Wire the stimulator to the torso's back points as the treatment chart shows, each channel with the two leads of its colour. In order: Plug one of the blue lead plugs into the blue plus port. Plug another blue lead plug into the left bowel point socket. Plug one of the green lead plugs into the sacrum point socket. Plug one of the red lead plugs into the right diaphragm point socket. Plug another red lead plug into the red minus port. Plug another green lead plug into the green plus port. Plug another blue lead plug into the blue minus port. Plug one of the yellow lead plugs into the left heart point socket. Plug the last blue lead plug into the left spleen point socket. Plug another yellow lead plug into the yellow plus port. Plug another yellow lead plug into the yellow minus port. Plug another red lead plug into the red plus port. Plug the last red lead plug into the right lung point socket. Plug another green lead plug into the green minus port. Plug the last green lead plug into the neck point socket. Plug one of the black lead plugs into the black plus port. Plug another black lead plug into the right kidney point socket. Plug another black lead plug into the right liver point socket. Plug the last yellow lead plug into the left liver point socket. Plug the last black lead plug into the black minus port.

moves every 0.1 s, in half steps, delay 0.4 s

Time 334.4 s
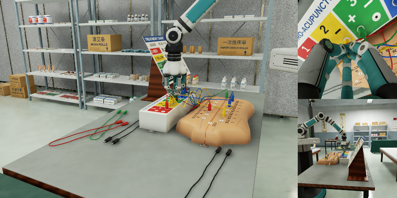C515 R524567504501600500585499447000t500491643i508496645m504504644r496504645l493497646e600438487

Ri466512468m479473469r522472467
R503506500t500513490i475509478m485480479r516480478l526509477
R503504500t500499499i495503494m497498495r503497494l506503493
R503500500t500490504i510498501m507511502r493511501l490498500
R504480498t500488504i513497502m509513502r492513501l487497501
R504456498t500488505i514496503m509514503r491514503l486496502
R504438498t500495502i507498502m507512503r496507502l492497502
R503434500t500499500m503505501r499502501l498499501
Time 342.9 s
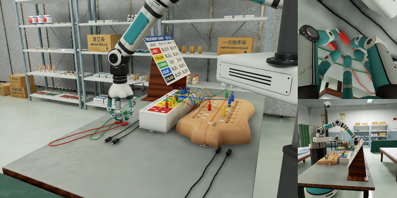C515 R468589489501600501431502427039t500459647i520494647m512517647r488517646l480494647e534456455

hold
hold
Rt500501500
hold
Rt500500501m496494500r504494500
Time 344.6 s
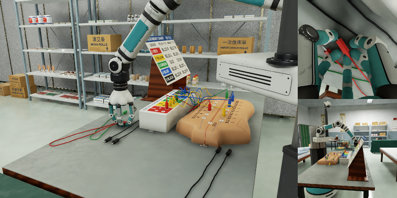C515 R468593490501600502431502427030t500459647i520494647m508511647r491512647l480494647e533459455

R503470500t500500498
R504476498t500500499
hold
Rt500500501
hold
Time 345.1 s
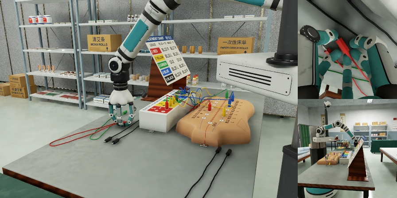C515 R468591490501600502431502427030t500460647i520494647m508511647r491511647l480494647e533457455

Rt500499501m499499500l501500500
R501496498t500502500i496501500m497496499r503497500l504501500
Rt500505500i495502500m496495499r503496500l505502500
R503496500i495502500m496495500r503496500l505502500
R503496500t500505500i494502499m499500499r502499499l506502499
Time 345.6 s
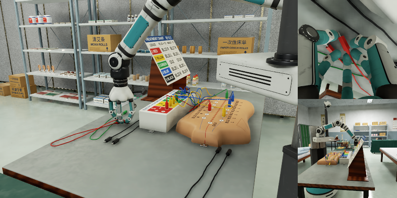C515 R468589490501600502431502427030t500460646i520494647m508511647r491511647l480494647e534456455

Rt500505500i494502500r501500499l506502500
Rt500505500l506502500
Rt500505500i494502499l506502499
Rt500505500i499500499l501500499
Rt500505500
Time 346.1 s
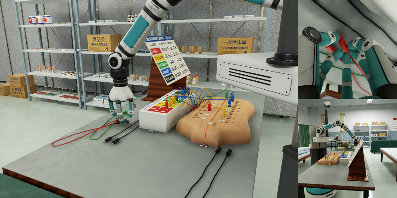C515 R468589490501600502431502427023t500466647i514496647m508509647r492509647l486496647e534456455

Rt500505500
Rt500505500
Rt500505500l501500499
Rt500505500
Rt500505500
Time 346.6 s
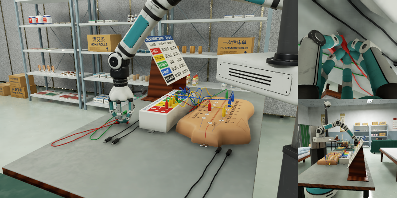C515 R468589490501600502431502427019t500473647i513496647m508510647r492510647l487496648e534456455

Rt500505500
Rt500506497i490503495m494493495r506492495l510503495
Rt500506497m494492495r507492495
R501496498i490503495r507491495l510503495
R501494498
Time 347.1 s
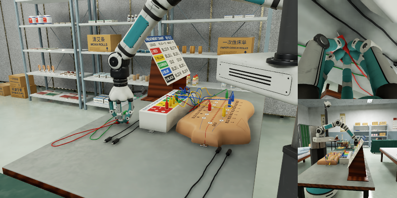C515 R468589490501600502431502427015t500479647i513496647m508510647r492510647l487496647e534456455

R503494500
R503490500
R503486500
R501480498
R501476498t500502499m494494496
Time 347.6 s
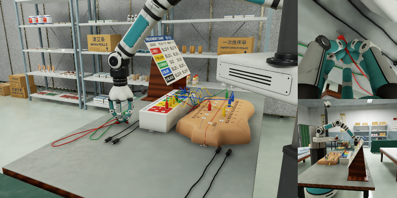C515 R468588490501600502431502427010t500483646i511496647m507508646r493508647l489496646e534456454

R505464497499500502500t500503499i491504495m493493495r506492494l508504495
R511450496t500503498i490504494m493492494r507491493l509505494
R514430496499500502500t500504498i489505494m492491494r508490493l511505494
R516412493t500505498i488505493m492490493r509490492l512505493
R519396492t500506497i488505492m492490492r509489491l512505492
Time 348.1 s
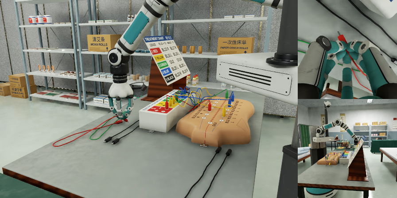C515 R468584490501600501431502427007t500485645i510496646m507508646r494507647l491495646e536451454

R522390489498502499500t500516490i474510479m483478479r518477478l525510479
R535396485498506499500t500501500i495503497m496496497r505495496l505503497
R555408477500508500500t500509495i481507486m487485487r514485486l519507487
R578434468500508500500t500518488i469511473m480476474r521475473l530511474
R595464459498508499500t500522483i465512466m478472467r524471465l534513467
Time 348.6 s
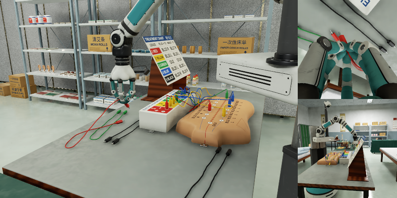C515 R472558488500600501431500428003t500488644i508497646m506505645r494505646l492496645e545434449

R601494458498508499500t500521484r523472466l535513467
R601518458498510499500t500517487m478473469
R579542466498510499500r523472467
R548558479500508500500
R523560491501506498500t500515488i468512470m480476472r522474469l531513470
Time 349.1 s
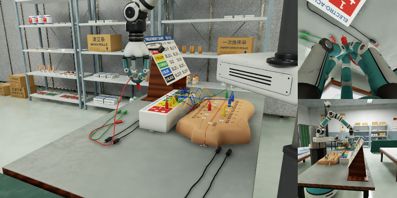C515 R491544480500600500426500433000t500493641i508495646m505504644r494504645l492496646e562416441

R508548496t500512491i472511476m483479478r520477475l528512476
R503528500500502500500t500508495i477509482m485483484r517481481l523510482
R503510500t500505497i481508487m488487488r514485486l519508487
Rt500501500i486506491m492491492r511489490l514506491
Rt500495503i493503496m497497498r507495496l506503497
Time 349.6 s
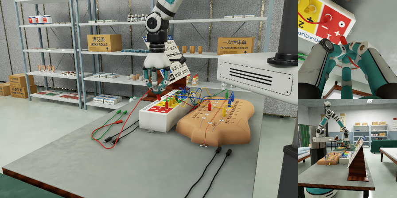C515 R505558474500600500421501438000t500492641i507496645m504503644r494504646l493496645e562417442

Rt500496502m496496497
Rt500497502l508504495
hold
Rt500499501
hold
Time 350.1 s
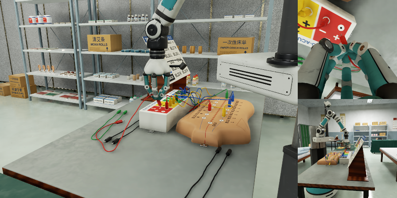C515 R505560474500600500421500439001t500490643i508497646m505505645r493506647l491495647e561418443

hold
hold
hold
hold
hold
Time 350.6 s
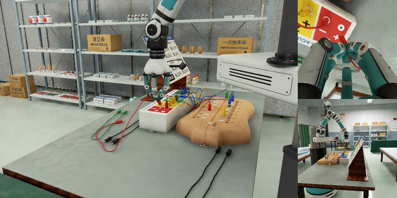C515 R505560474500600500421500439002t500489643i509497647m505506646r493506647l490495647e561418443

Rt500497503i497502499m501501500r502500499l503503499
Rt500499503i494503502m501501501l506504502
hold
Rt500502502i490504499l510505499
Rt500504501i495502497l506503497
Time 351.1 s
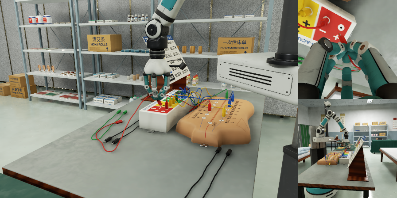C515 R505560474500600500421500439004t500489644i510496647m505507646r493507648l490495647e561418443

Rt500505500i495502496l505502496
Rt500506500
Rt500507500
Rt500507499
Rt500508499i493501497m497496498r503496498l507501497
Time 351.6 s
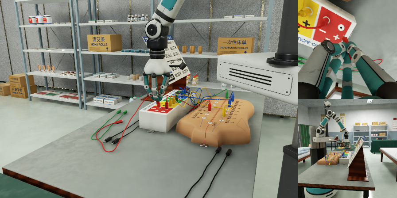C515 R505560474500600500421500439006t500490647i509498651m507509648r493509648l491498651e561418443

Rt500516490i475507487m487482487r513482487l525507487
Rt500526480i460511472m479471473r521471472l541511472
Rt500532472i452513460m475466462r526465461l549513459
Ri453514459r525466462
Rt500528478i456513463m478470468r523469467l544512463
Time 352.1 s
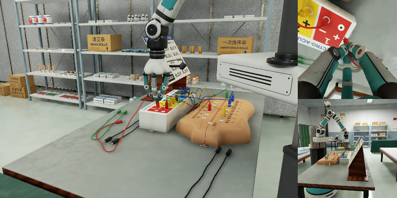C515 R505560474500600500421500439003t500494649i509499650m507509648r493509648l490499650e561418443

Rt500524482i461512470m482474475r519473473l539511470
Rt500520485i466510476m485478480r517476479l534509476
Rt500517489i471508482m488482485r514481484l528507482
Rt500513492i477506487m491487490r511485489l522506487
Rt500509495i484504492m494491494r508490493l516504492
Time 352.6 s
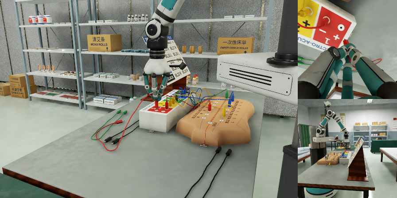C515 R505560474500600500421500439000t500496647i507499651m504506646r495507647l493499651e561418443

R507498501t500509496m495492495r507491494
R513498503t500509495i484504492l516504492
R517498504
R520498504r508490493
R520500504
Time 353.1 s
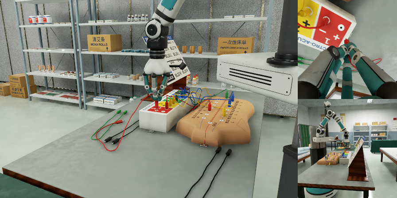C515 R505560474500600500421500439001t500494648i509498651m504508647r494508648l491498652e561417443

R519500505
R521500506
R521502506
R516500503
hold
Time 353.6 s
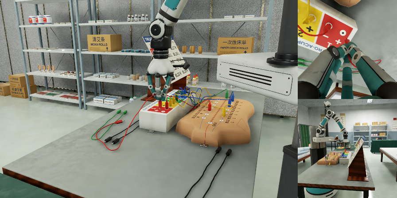C515 R509560476500600500421500439001t500494648i509498652m505508647r494508648l490498652e563416443

R503498500
hold
hold
hold
hold
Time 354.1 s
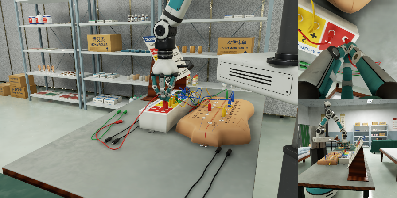C515 R513560477500600500421500439001t500494648i509498652m505508647r494508648l490498652e564416444

hold
hold
hold
hold
hold
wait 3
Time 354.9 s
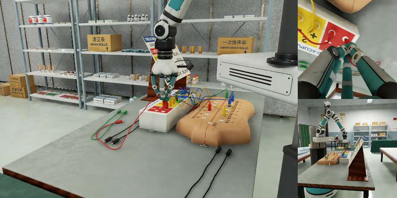C515 R513561477500600500421500439001t500494648i509498652m505508647r494508648l490498652e564416444

hold
hold
hold
hold
hold
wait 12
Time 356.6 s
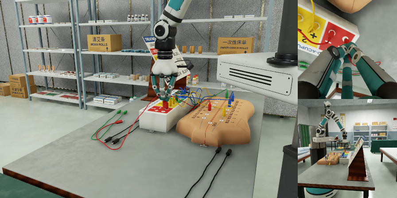C515 R513561477500600500421500439001t500494648i509498652m505508647r494508648l490498652e564416444

hold
hold
hold
hold
hold
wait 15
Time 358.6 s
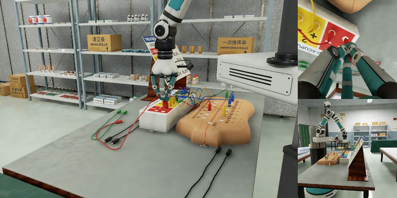C515 R513561477500600500421500439001t500494648i509498652m505508647r494508648l490498652e564416444

hold
hold
hold
hold
hold
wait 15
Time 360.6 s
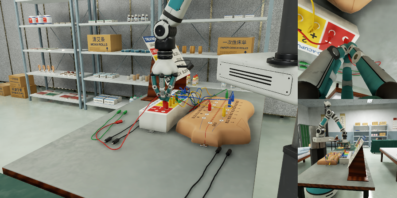C515 R513561477500600500421500439001t500494648i509498652m505508647r494508648l490498652e564416444

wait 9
R498496499
R494496501
R494500501
R497504497
R500506497
R498506499
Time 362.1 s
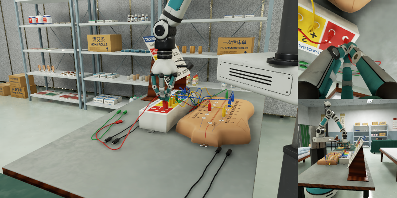C515 R512560477500600500421500439001t500494648i509498652m505508647r494508648l490498652e564416444

R500508500
R503510500
R506506502
R507502503
R506502505
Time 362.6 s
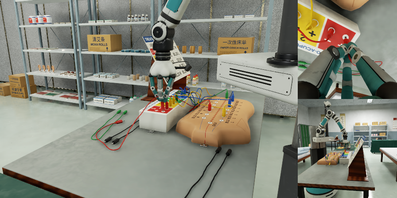C515 R511562477500600500421500439001t500494648i509498652m505508647r494508648l490498652e562418445

R505504504
R506510502
R504518501
R504522498
R504522498
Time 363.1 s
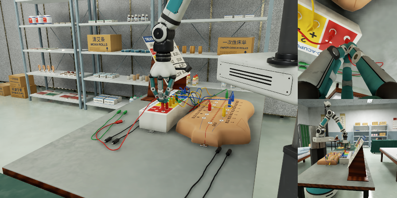C515 R511563478500600500421500439001t500494648i509498652m505508647r494508648l490498652e562418446

R503516500
Ri482505491m494490494r508490493l518506491
Rt500511493i481504490m493490493r509489492l519506490
Rt500512493i480505489m492489492r510488491l521507489
Ri479505489m492488492
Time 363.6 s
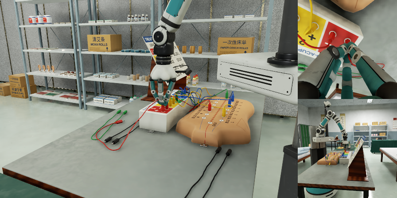C515 R511566478500600500421500439001t500493648i509499651m505507647r494507648l490497652e560420447

Rt500507496i486503493m496493495r506493494l514505493
R504508498t500495498i501499497m502503499r500503498l500500496
R503506500t500489499i510497496m507509501r495509499l491496496
R503500500t500486500i514495496m508511501r494510499l489496495
R503474500t500489500i512496496m507510501r494510500l484495495
R500446500t500495500i507498500m503505501r497504501l491497499
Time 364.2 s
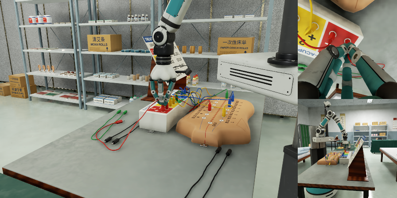C515 R511566478500600500421500439001t500493648i508497651m505507646r493507648l491498651e560420447

R479428506i502499500m501501500l497499500
R452426515l501500501
R422448527500502500500i499500500
R401476536
R392500538
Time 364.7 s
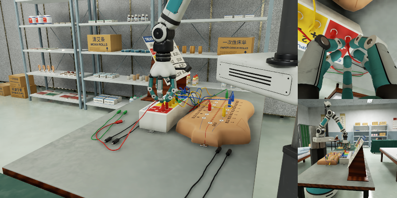C515 R510559479500600500421500439027t500479647i520494646m513518647r488517646l478493646e564416444

R393516537
R405540534499502502500
R419566530
R435588522502502501500
R449598515
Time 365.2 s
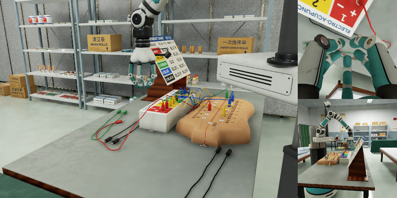C515 R486551487501600500420501440026t500479647i520493647m513517647r488517647l480493646e552426448

R461590512
R470576512500502503500
R478558508
R485540506
R493518502
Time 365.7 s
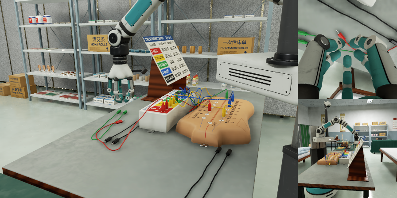C515 R466572494501600500419501441026t500479647i520493647m513517647r488517647l480493646e537451455

hold
hold
hold
Rt500489500
Rt500488499
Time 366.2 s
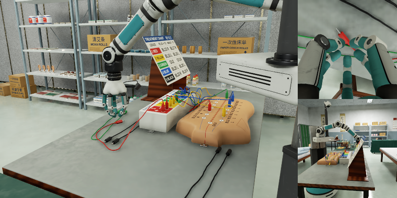C515 R461584496501600500419500441026t500479647i520493647m513517647r488517647l480493646e533461457

Rt500487499
Rt500488500
hold
hold
hold
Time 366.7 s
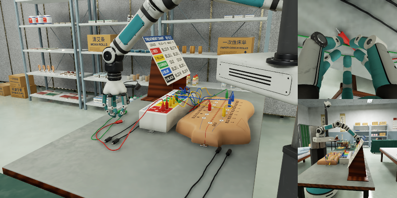C515 R461584496500600500419500441032t500470646i520493647m513517647r488517647l480493646e533461457

hold
hold
R501518498501502498500
R498536499503502497500
R498538499
R501526498
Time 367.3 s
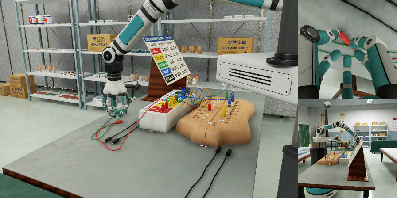C515 R461584496500600500419500441039t500460647i520493647m513517647r488517647l480493646e533461457

R503514500
R503510500
hold
hold
Rt500500499
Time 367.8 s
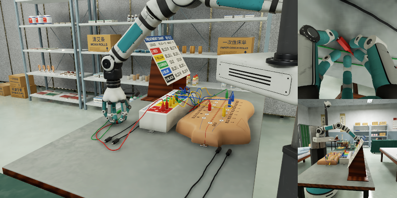C515 R460592496502600501418502442039t500460647i520493647m513517647r488517647l480493646e531468457

hold
Rm496494500r504495500
hold
Rt500500501m496495500
Rr503496499
Rr501498499
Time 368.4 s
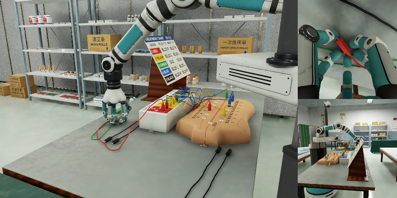C515 R460593496502600501418502442038t500459646i520493647m512516647r488516647l480493646e531468457

hold
hold
Rt500501499
hold
Rt500501498
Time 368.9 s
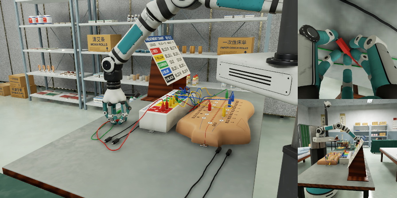C515 R460593496502600501418502442030t500459647i520493647m508511647r492511646l480493646e531468457

Rt500500499
Rt500499501
hold
R503496497
R503484497
R503472500
R503476500
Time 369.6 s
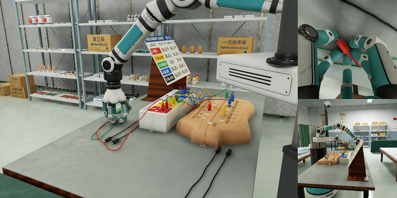C515 R460593496502600501418502442029t500460646i520493647m508511647r492511646l480493646e531468457

hold
R501496498
hold
hold
R503496500t500501500
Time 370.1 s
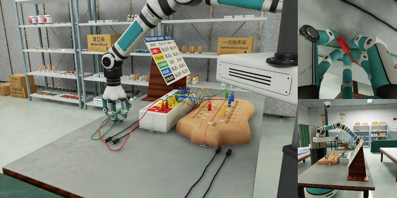C515 R460589496502600501418502442030t500459647i520493647m508511647r492511646l480493646e532465457

R503494500t500504500i496501500m497497500r502497500l503501500
Rt500505500i495502500m497496500r503496500l504502500
Rt500505500m497496500
R501494498t500505500i495502500m496495499r501500500l504502500
R501490498t500505500i495502500m495494501l504501500
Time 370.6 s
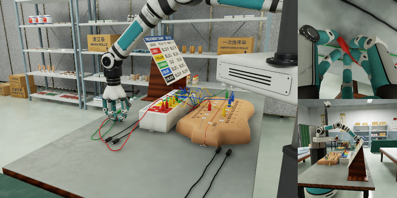C515 R460589496502600501418502442028t500461647i519494647m508511647r492511646l480493646e532465457

R504486498t500505500i495502500m496496501l504501500
R504484498t500505500i494502499m499500498l505501500
R503480500t500505500i493502499l505502500
R504472498t500505500i493503500m500500497l503501500
R512458494499502502500t500506500i492503501r501500499l500500499
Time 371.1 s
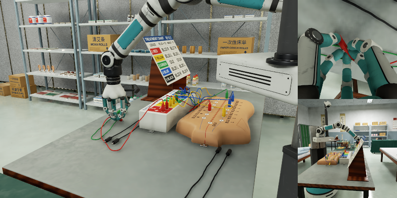C515 R460588496502600501418502442019t500469647i513496648m505507650r492509647l486495647e532464457

R522442492499502504500t500505500i492504500l499500499
R533420491t500506500i492504498
R541402487t500506500i493504497
R545392485498502499500t500506500i497503498
R551390485498504499500t500506500i498503499
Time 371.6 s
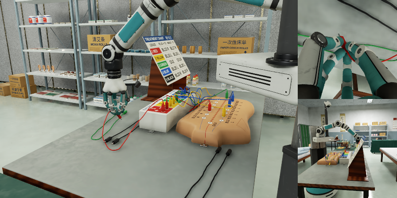C515 R463576495500600501418500443015t500477647i506496651m506509648r492511647l488496646e535455456

R566400479498506499500t500506500
R584418473498508499500t500506500
R601446468498510499500t500507499
R613472466500510497500t500507499
R618490462500510497500t500508498
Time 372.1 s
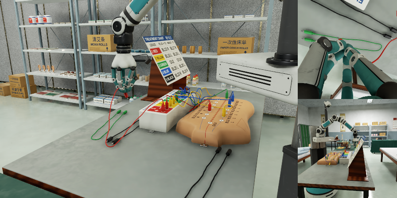C515 R476551491499600500417500445012t500484647i504497649m506510648r491511647l487496647e549430450

R618496462500508500500t500508498
R618498462500508500500t500509498
R620498463498510499500t500509498
R618498462498510499500t500510498
R617504464500508497500t500512496i492501496m495491495r504494496l505501497
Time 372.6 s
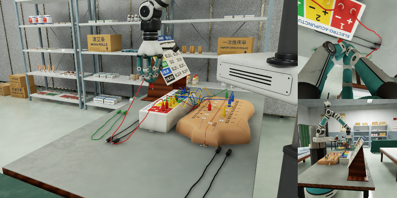C515 R505544482499600500412500452010t500489649i505499650m506511649r491512648l487496647e569412441

R609526465500508497500t500520487i475506485m486477484r514481486l520506488
R594552470500510500500t500528480i464509474m480469474r520473477l529509479
R559570481500510500500t500528479i464509472m481468472r520473475l529508478
R528574491500508497500t500528479i463509470m482468471r521473474l528508477
R510564498t500524483i468507477m485472477r518477480l523506483
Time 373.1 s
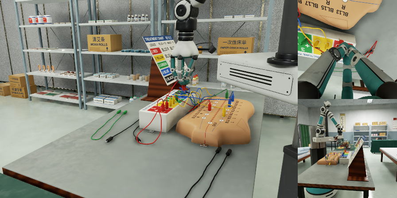C515 R537546472500600500408500460007t500492650i504502649m505512648r492511647l489498645e587404433

R503546500500504500500t500520487i474505483m488476483r514482485l518504488
R503522500t500515491i481504489m492481488r511486490l513503493
Rt500511494i487502494m495486493r507491495l507501497
Rt500510494i489501494m496487493r506493495l505501497
Rt500511494m495487493
